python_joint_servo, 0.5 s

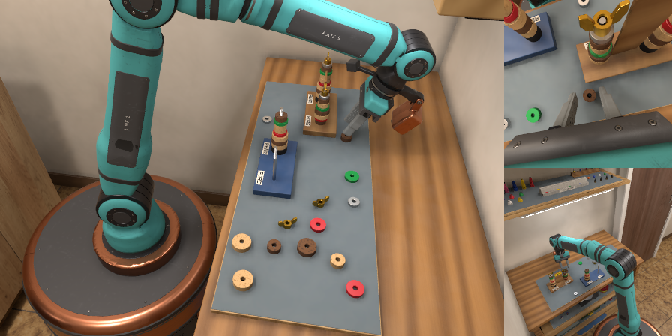R joints -9 11 100 6 93 14, 644 119 59, -42 4 -91, 9 100 0, 40. Camera 496 -712 712, -8 70 -71, 99 12 0
arm.servo_j([-0.163, 0.184, 1.747, 0.103, 1.630, 0.236])
arm.gripper.move(0.040)

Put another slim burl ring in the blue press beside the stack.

arm.servo_j([-0.162, 0.198, 1.779, 0.103, 1.583, 0.232])
